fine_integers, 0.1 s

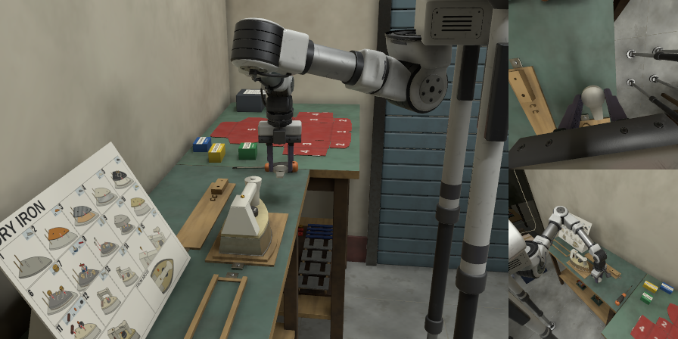R 551 -171 887, 0 -1 -100, -100 -10 0, 40. Base. Camera 361 1178 1399, 18 -92 -36, -98 -18 -3
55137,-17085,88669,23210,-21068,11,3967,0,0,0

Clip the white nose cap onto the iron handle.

55426,-11956,91079,22948,-21460,-78,2666,-12,-5,-1
